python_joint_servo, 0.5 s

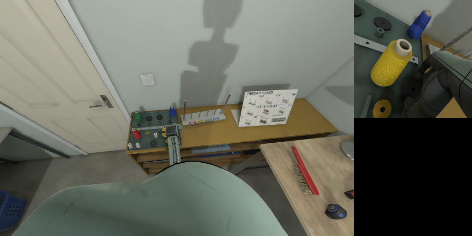R joints -31 0 105 -12 -76 24, 500 231 16, -9 -1 -100, 99 14 -9, 31, tips 20 22 134, 21 90 135, 8 54 75, -13 51 68. Torso joints 744. Base. Head 24 54. Camera 97 30 865, 54 24 -81, 41 -91 0
arm.servo_j([-0.549, 0.003, 1.836, -0.216, -1.330, 0.411])
arm.gripper.move(0.031)
arm.move_thumb(0.020, 0.022, 0.134)
arm.move_index(0.021, 0.090, 0.135)
arm.move_middle(0.008, 0.054, 0.075)
arm.move_ring(-0.013, 0.051, 0.068)
torso.move(0.744)
base.move(0.000, 0.000, 0.000)
head.move(0.420, 0.937)

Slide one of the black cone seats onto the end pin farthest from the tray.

arm.servo_j([-0.549, 0.010, 1.876, -0.214, -1.377, 0.400])
arm.gripper.move(0.016)
arm.move_thumb(0.021, 0.032, 0.131)
arm.move_index(0.022, 0.081, 0.133)
